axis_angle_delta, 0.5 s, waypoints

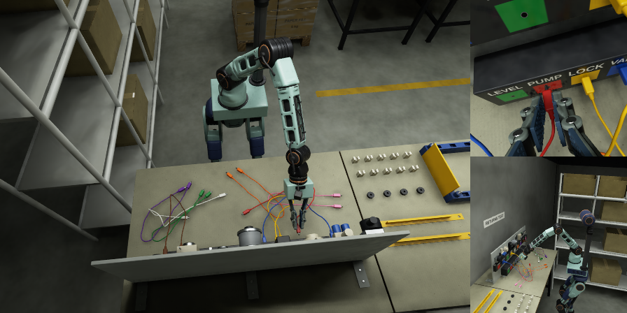R 669 197 117, 61 0 -79, 1 -100 0, 13. Base. Camera 993 -42 1164, -53 2 -85, 9 100 -3

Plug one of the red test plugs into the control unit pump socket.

position: 0.9 0.0 -4.3; rotation: 0.38 -0.92 0.12 0.3; gripper: 0.0
base: 0.0 0.0 0.0
